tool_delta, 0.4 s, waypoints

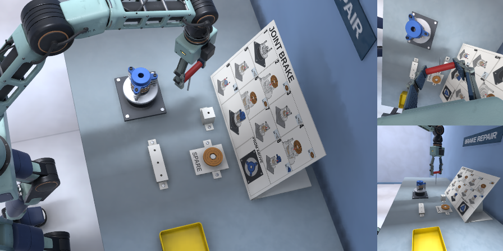R 131 1344 805, 2 100 1, 66 -2 75, 78. Base. Camera 2384, 8 90 43, 100 -9 0

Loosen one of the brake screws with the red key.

R583478476501500598490 B500500500
